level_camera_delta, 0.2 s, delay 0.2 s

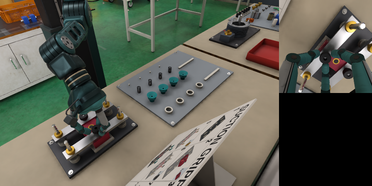R -156 426 338, 1 100 -9, -78 7 62, 30, tips 0 -24 153, 20 12 151, -20 12 152. Base. Camera 1350, -4 66 75, 100 6 0

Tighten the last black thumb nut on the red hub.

R500500498498398509504t500498500i501501501m498501501
